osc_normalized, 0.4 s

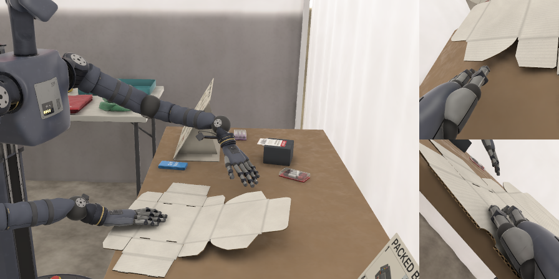R 450 -90 726, 37 21 -91, 75 52 42, 30, tips 55 104 74, 29 144 94, 4 155 100, -18 146 97, -40 123 85. L 683 247 800, 7 -7 -100, -70 70 -10, 29, tips 55 -104 74, 27 -143 97, 4 -153 102, -18 -144 98, -40 -123 85. Base. Camera 1026 -1304 1516, -26 91 -33, 96 27 1

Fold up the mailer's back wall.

[0.000, 0.000, 0.000, 0.000, 0.000, 0.000, 0.40, 0.009, -0.004, 0.002, -0.010, 0.001, 0.009, 0.001, -0.008, 0.007, 0.000, 0.000, -0.002, 0.000, 0.000, 0.000, 0.103, -0.173, -0.298, -0.148, -0.261, -0.019, 0.39, 0.000, 0.000, 0.000, 0.000, 0.000, 0.000, 0.000, 0.000, 0.000, 0.000, 0.000, 0.000, 0.000, 0.000, 0.000, 0.000, 0.000, 0.000]
